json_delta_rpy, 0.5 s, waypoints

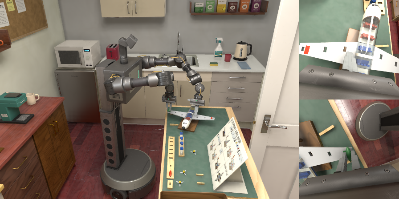R 412 26 106, -1 0 -100, -100 3 1, 14. L 637 14 103, -1 -46 -89, -100 3 -1, 0. Base. Camera 848 -1615 1080, -31 83 -46, 94 33 -2

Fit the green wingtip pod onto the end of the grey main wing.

{"right": {"position": {"x": 0.4, "y": 3.4, "z": -2.1}, "rotation": {"roll": -0.2, "pitch": -0.6, "yaw": 0.5}, "grip": 0.07}, "left": {"position": {"x": -3.4, "y": 0.6, "z": -14.1}, "rotation": {"roll": 0.7, "pitch": 1.2, "yaw": -0.2}}}
